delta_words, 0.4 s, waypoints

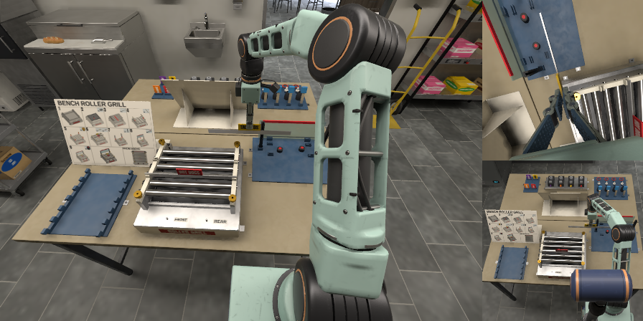R 33 487 602, 1 100 0, -5 1 -100, 3. Base. Head 3 50. Camera 717, 0 76 65, 100 0 0

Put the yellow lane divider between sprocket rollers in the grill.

R left 126 down 4 near 65 tipaway 0 close 3 B500500500
